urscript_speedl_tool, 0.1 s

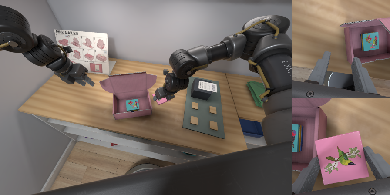R 89 522 401, -16 93 34, 91 0 42, 79. L -281 396 383, 21 95 24, 97 -17 -18, 39. Head -10 53. Camera 646, 0 80 60, 100 0 0

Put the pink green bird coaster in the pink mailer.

speedl(in_tool([0.062, -0.294, 0.039, -0.20, 0.03, 0.44]), a=5) # right
rq_move(86) # right
speedl(in_tool([0.000, 0.000, 0.000, 0.00, 0.00, 0.00]), a=5) # left
rq_move(164) # left
set_head([0.00, 0.00])
